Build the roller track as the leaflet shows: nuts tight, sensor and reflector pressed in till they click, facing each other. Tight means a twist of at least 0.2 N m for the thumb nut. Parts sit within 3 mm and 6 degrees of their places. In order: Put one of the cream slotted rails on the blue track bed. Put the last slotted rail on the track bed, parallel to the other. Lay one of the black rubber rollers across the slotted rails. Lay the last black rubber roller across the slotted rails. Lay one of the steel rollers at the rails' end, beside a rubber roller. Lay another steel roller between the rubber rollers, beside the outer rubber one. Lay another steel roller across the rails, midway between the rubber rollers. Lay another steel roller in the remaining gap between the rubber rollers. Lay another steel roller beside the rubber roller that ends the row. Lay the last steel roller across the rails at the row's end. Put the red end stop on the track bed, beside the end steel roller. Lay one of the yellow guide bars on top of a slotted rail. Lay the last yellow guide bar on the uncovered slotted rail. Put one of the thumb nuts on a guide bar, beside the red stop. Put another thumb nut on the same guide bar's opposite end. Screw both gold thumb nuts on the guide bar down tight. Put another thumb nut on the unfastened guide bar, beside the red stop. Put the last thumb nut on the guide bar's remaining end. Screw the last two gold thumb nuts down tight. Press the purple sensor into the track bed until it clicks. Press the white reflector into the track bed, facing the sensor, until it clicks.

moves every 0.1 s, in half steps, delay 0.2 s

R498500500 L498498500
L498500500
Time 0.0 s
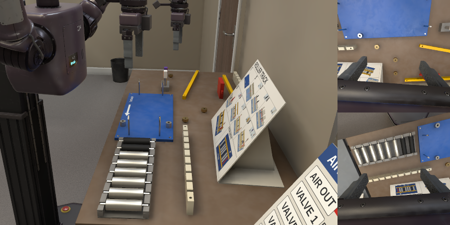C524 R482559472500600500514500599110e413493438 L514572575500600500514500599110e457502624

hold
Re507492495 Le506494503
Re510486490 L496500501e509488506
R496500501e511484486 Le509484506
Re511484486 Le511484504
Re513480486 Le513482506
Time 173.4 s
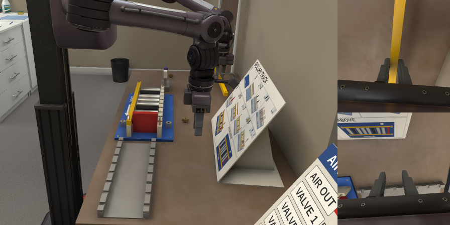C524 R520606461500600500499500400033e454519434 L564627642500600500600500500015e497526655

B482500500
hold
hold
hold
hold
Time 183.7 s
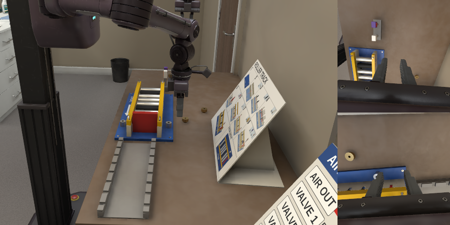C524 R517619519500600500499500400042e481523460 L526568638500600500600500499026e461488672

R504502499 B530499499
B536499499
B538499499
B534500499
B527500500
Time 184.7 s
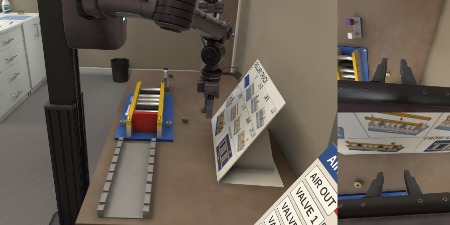C524 R541619518500600500499500400042e505523459 L551568637500600500600500499026e484488672

hold
hold
hold
hold
hold
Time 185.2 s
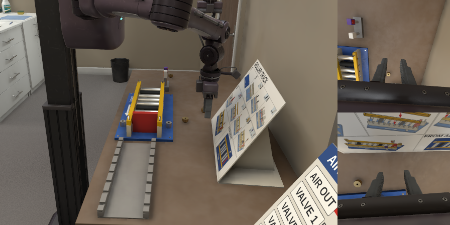C524 R541619518499600500499500400042e505523459 L551568637500600500600500499026e485488671

hold
R501500527
R504502558
R505502584
R508502601
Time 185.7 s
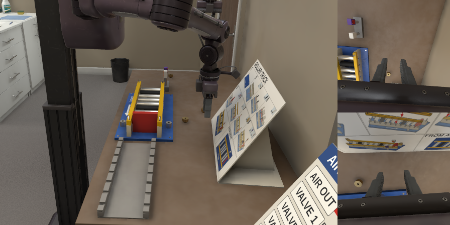C524 R541619522500600500499500400042e508523464 L550568636500600500600500499026e485487671

R506502609e545498598
R505504607e540488603
R505504605e528500603
R507510605e518512603
R506528599e512524602 Le507498495
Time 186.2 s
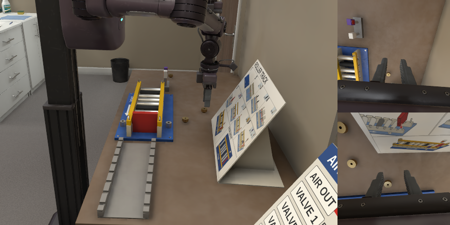C524 R544620550499600499499499400042e519524490 L550568637500600500600500499026e485488671

R506540589
R504540568502498498500
R500536545
R500518520
hold
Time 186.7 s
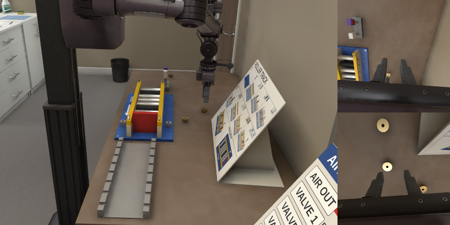C524 R546629574499600500500500400042e519531512 L550568637500600500600500499026e485487671

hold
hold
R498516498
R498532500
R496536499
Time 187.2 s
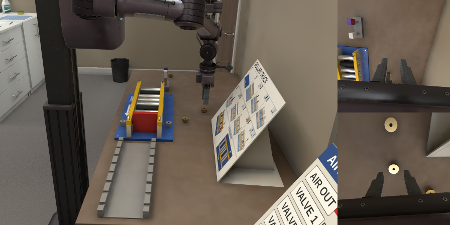C524 R546631576500600500500500400042e519532513 L550568637500600500600500499026e485487671

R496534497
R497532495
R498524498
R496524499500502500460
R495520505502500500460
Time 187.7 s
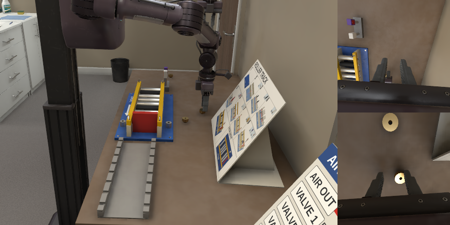C524 R546639575500600499500499400043e518536516 L550568637500600500600500499026e485487671

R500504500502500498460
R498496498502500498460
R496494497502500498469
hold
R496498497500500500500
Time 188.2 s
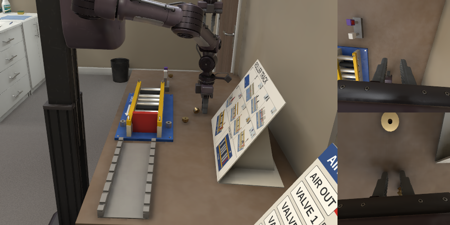C524 R546642576500600500500500400009e518538516 L550568637500600500600500499026e485487671

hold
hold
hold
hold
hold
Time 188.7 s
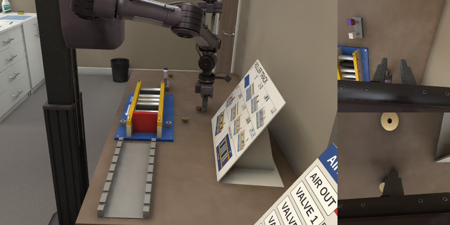C524 R546642576500600500500500400000e518538516 L550568637500600500600500499026e485487671

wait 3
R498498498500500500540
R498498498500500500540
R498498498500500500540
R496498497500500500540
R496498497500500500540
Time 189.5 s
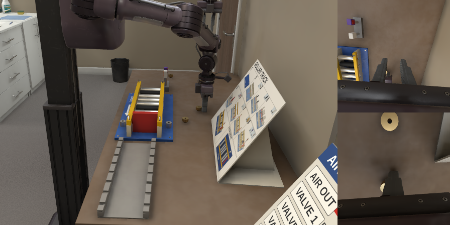C524 R546642576500600500499500400000e518538516 L550568637500600500600500499026e485487671

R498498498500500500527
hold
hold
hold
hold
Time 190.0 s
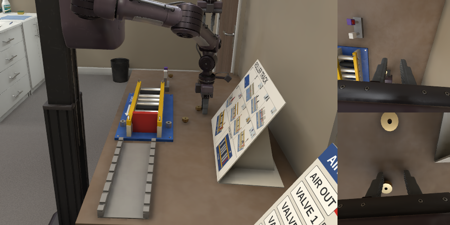C524 R546642576500600500499500400041e518538516 L550568637500600500600500499026e485487671

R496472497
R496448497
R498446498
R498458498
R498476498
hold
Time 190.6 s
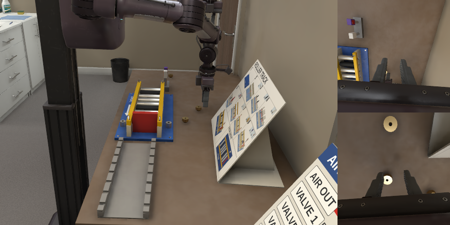C524 R546632576500600500500500400041e519532513 L550568637500600500600500499026e485487671

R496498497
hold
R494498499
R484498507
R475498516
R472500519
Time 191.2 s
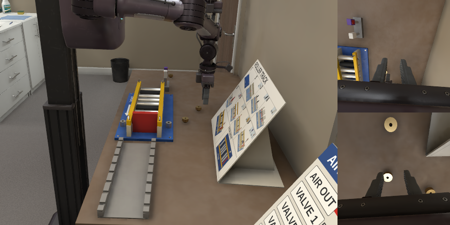C524 R545631576500600500499500400041e519532513 L550568637500600500600500499026e485487671

R474500518
R484498509
hold
hold
R498498498
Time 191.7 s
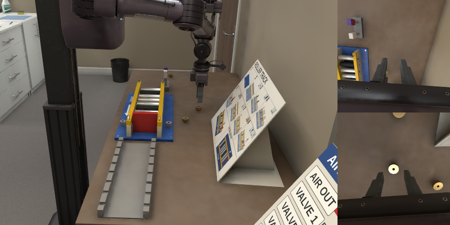C524 R540631580500600500500500400041e519533516 L550568637500600500600500499026e485487671

hold
R496506499
R496522499
R498534498
R498536498
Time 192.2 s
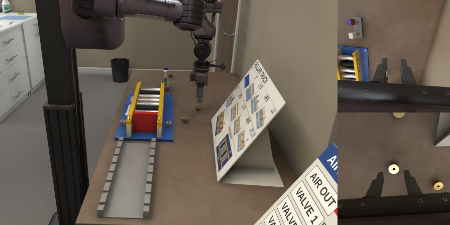C524 R540632580500600500499500400041e518534516 L550568637500600500600500499026e485487671

R498532498
R496528497
R497520495
hold
hold
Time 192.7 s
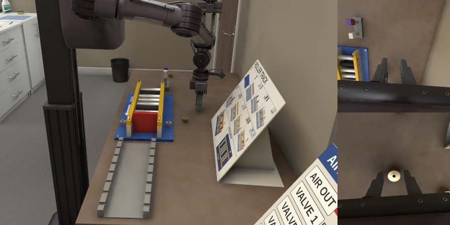C524 R540641580500600500499500400041e517539518 L550568637500600500600500499026e485487671

R498498500500500498460
R498498500500500498460
R496498497500500500460
hold
hold
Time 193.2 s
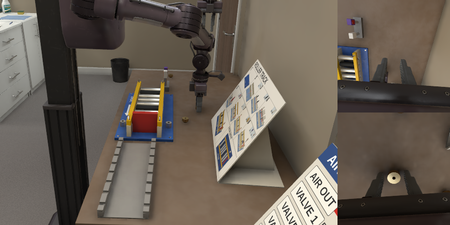C524 R540642580501600500500500400041e517539518 L550568637500600500600500499026e485487671

R498498498500500500467
hold
hold
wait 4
R498474500 L504516480500500500516
R497448495 L509536461
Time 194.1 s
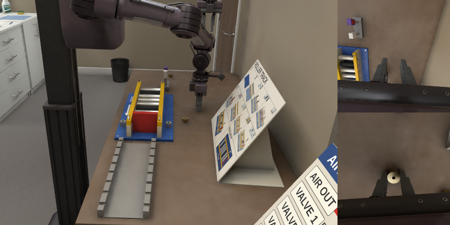C524 R540642580500600500499500400024e517539518 L550568637500600500600500499026e485487671

R494432475e511456463 L514552446
R491430450e512454443 L518562434
R485444424e508464422 L520566426
R480462409e500474409 L520568426
R479472403e493476405 L519570428
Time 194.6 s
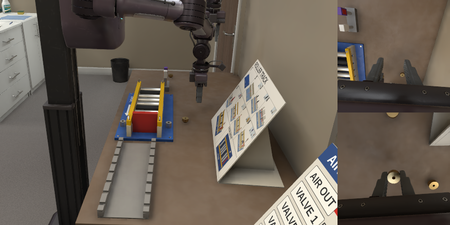C524 R539627573501600500500500400024e520529505 L554581624500600500600500499042e497491663

R479474403 L521568431
R479476403 L521568431
R479474403 L519568430
R479476403 L519568430
R479476403 L521568431
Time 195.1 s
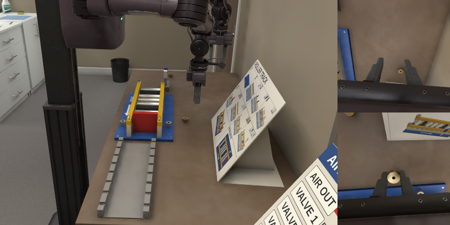C524 R534620547501600500499500400024e515523478 L561601605499600500600501499042e511501648

R479476403 L521568431
R481474403 L519568430e531552420
R481474405 L519566432e524550415
R479474405e432484429 L518562436e517556418
R479474405e427486434 L516550448e510558435
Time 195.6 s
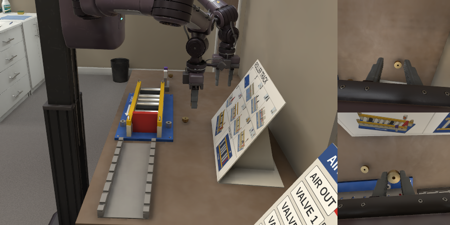C524 R529613520501600500500500400024e500518454 L567620585499600500600501499042e520514628

R482476411e427494444 L510534465e502550454
R484482430e442498459 L503518484e502530476
R488486453 Le502514490
R494490479
R497496495
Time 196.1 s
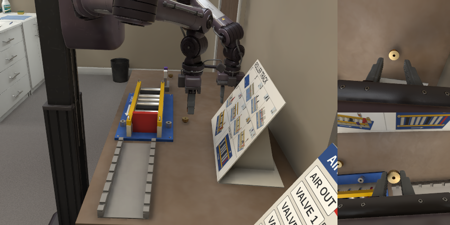C524 R524607496500600500499500400024e481516440 L570631574500600500600500499042e521524618

hold
hold
hold
hold
R497496504 L497496504
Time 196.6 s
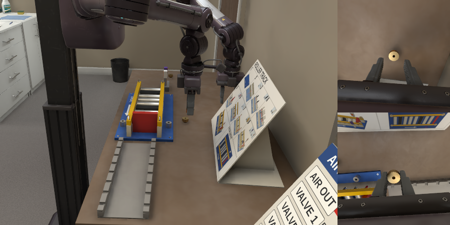C524 R524607494500600500500500400024e481516439 L570631574500600500600500499042e521524619

R497496506 L499496506
L499498506
hold
hold
hold
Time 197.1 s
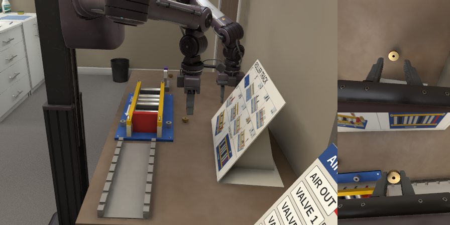C524 R524607495500600500500500400024e481516439 L570630575500600500600500499042e521524619

L496514501
L496532501
L495538503
L496534501
L496530501
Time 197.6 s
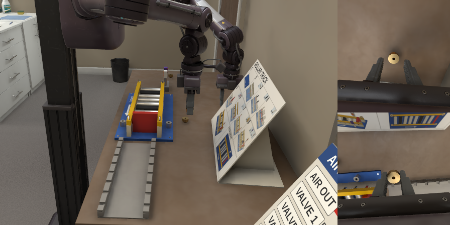C524 R524607495500600500499500400024e481516439 L570636575500600500600500499042e521528617

L498526502
L497516504
hold
hold
L496498501500500500460
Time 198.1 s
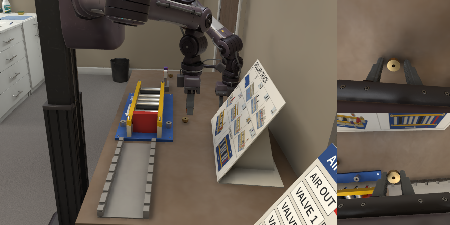C524 R524607495500600500499500400024e481516439 L570642575500600500600500499042e521532615

L496498501500500500460
L496498501500500500460
L498498502500500500465
hold
hold
hold
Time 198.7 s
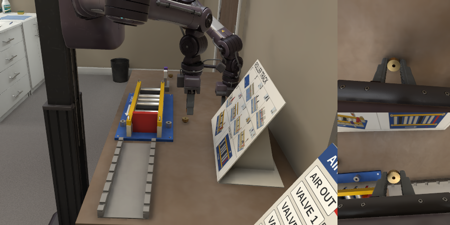C524 R524607495500600500499500400024e481516439 L570642575500600500600500499025e521532615

hold
L497478504
L495456505
L487440514
L475438526500498500500
L461456544
L451478554500496500500
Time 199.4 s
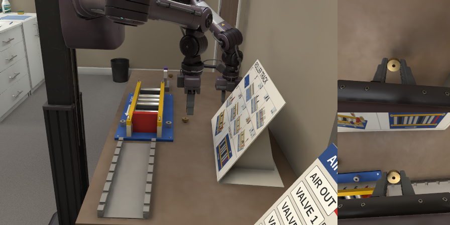C524 R524607495500600500500500400024e481516439 L569632576500600500600500499025e521524623

L456494549
R500498502 L470498533
L483500515
L493498505
hold
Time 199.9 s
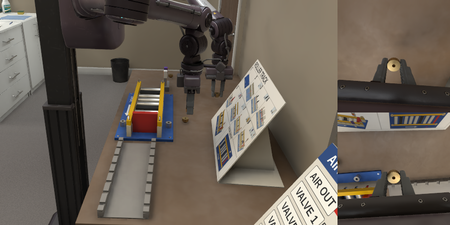C524 R524606495500600500499500400024e481516439 L559628587500600500600500501025e519520637

hold
hold
hold
hold
L499500504
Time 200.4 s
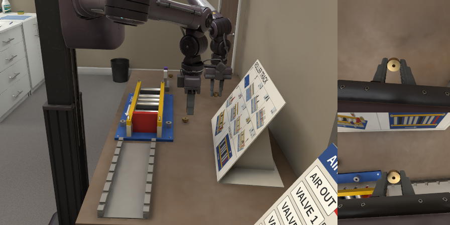C524 R524607495500600500499500400024e481516439 L559628587500600500600500501025e519520637

hold
hold
hold
B496498500
B485493500
B471486500
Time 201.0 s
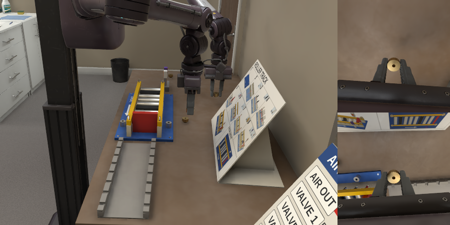C524 R524607495500600500499500400024e480516439 L559629588500600500600500501025e518520637

B461481500
B456479500
B458480500
L502502500 B468485500
B483492500
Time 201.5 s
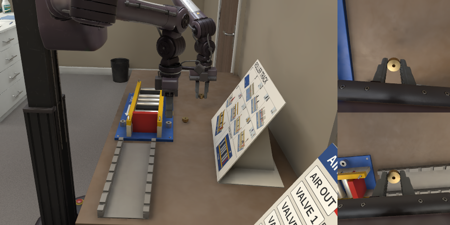C524 R501606485501600500499500400024e460516429 L537627578501600501600499501025e498520628

R513502508500500502500
hold
hold
hold
hold
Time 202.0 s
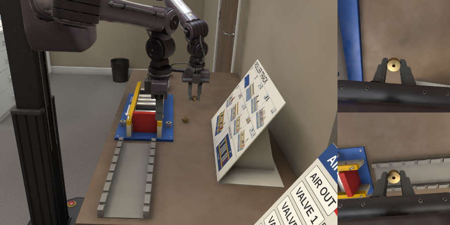C524 R500607484499600500500500400024e457516428 L535629577500600500600500501025e494520626

hold
hold
R503500505
hold
hold
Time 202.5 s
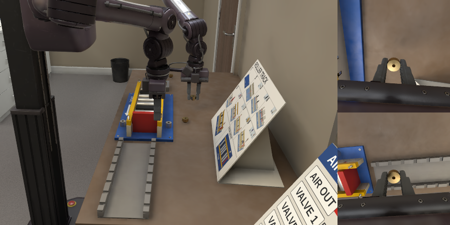C524 R499607483500600500499500400024e456516427 L534628576500600500600500501025e494520626

R496504524500502500500 L481490517
R495512550500506500500 L463482534500498500500
R498518577498508500500 L451478554500496500500
R501522596500508500500 L445474569500496500500
R502526600500510498500 L438474572498494500500
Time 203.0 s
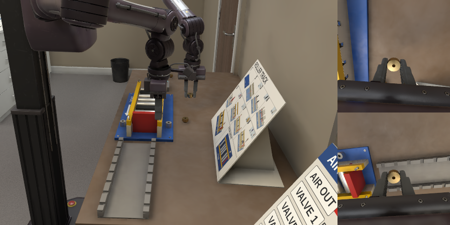C524 R499609492500600500496500400024e464517433 L528625582501600501600499502025e490518635

R499526593500510498500e569512569 L436472570
R497526571500506500500e554508561 L435470567500496502500
R498524544500504500500e535512543 L435472567502496502500
R498514520 L435476565502496502500e437506566
L440482562500494500500
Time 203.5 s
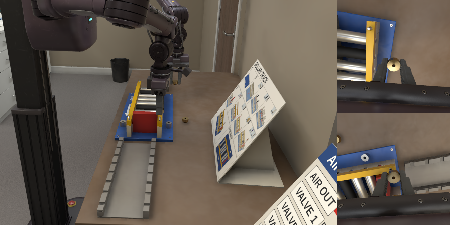C524 R500617514500600499489499401024e481520449 L511618602500600500600500507025e476512657

L454498549500496500500
L470510531
L485510514
L495502503
hold
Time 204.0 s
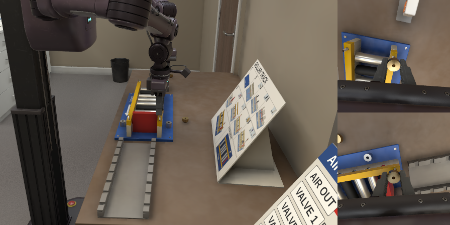C524 R499617515500600500488500401024e481521450 L500618614500600500600500509025e463516668

L498498498500498500500
hold
hold
hold
hold
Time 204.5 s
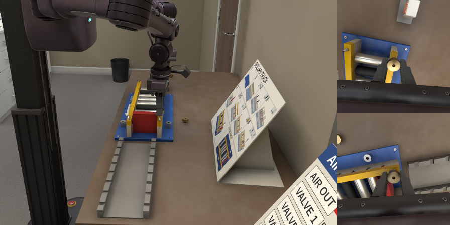C524 R499618515500600500488500401024e481521450 L501618614500600500599500510025e463516668

L498498498
R499500496 L497498495
L497498495
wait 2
R496500499
hold
